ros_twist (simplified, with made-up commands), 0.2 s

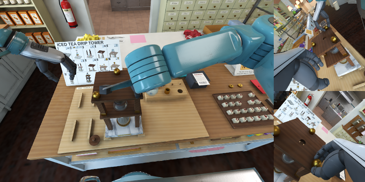R 388 -35 1104, 2 0 -100, 100 -7 2, 20, tips 15 29 124, 24 64 125, 6 63 125. L 466 231 1123, 0 0 -100, -26 97 0, 36, tips 16 -21 124, 24 -72 125, 6 -72 125. Base. Camera 119 -7 1439, 63 -6 -78, -10 -100 0

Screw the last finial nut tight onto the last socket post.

right_twist: {linear: {x: -0.002, y: -0.001, z: 0.002}, angular: {x: 0.00, y: 0.00, z: 0.02}}
right_gripper: {position: 0.005}
right_thumb: {thumb_x: -0.005, thumb_y: -0.023, thumb_z: 0.004}
right_index: {index_x: 0.003, index_y: 0.018, index_z: 0.001}
right_middle: {middle_x: 0.000, middle_y: 0.015, middle_z: 0.001}
left_twist: {linear: {x: 0.000, y: 0.000, z: 0.000}, angular: {x: 0.00, y: 0.00, z: 0.00}}
left_gripper: {position: 0.036}
left_thumb: {thumb_x: 0.000, thumb_y: 0.000, thumb_z: 0.000}
left_index: {index_x: 0.000, index_y: 0.000, index_z: 0.000}
left_middle: {middle_x: 0.000, middle_y: 0.000, middle_z: 0.000}
cmd_vel: {linear: {x: 0.000, y: 0.000}, angular: {z: 0.00}}
